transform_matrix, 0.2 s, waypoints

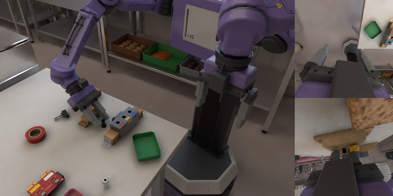R 599 -72 24, -13 70 -71, -98 -18 1, 32. L 508 297 238, 0 0 -100, 0 -100 0, 94. Camera 926 475 608, -56 -55 -62, -70 71 0
right matrix: 0.120 -0.984 -0.129 0.599 -0.695 -0.176 0.697 -0.072 -0.709 0.006 -0.705 0.024; gripper: 0.032
left matrix: 1.000 0.002 0.000 0.508 0.002 -1.000 0.000 0.297 0.000 0.000 -1.000 0.238; gripper: 0.094

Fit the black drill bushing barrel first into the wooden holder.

right matrix: 0.120 -0.985 -0.128 0.599 -0.696 -0.175 0.697 -0.072 -0.708 0.005 -0.706 0.024; gripper: 0.000
